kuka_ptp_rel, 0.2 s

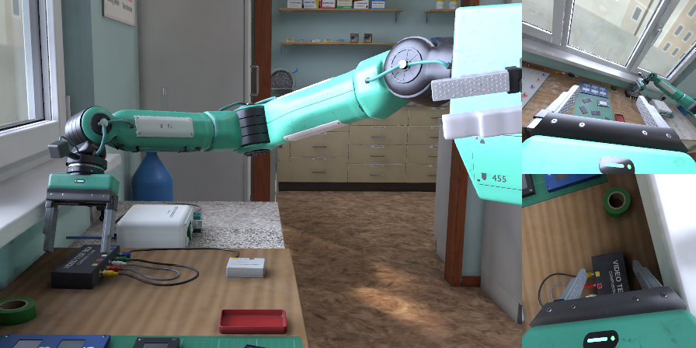R joints 12 71 -5 85 -92 77 -45, 554 -611 64, 32 27 -91, 65 -76 1, 87. L joints 58 48 -53 136 47 -38 -134, 510 29 328, 53 -83 -15, -80 -55 22, 110. Torso joints 597. Camera 1045 306 361, -70 -69 -17, -70 71 1

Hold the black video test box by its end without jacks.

R: PTP_REL {A1 0.17, A2 -1.25, A3 -1.18, A4 -0.09, A5 -1.25, A6 -1.18, A7 -0.12}
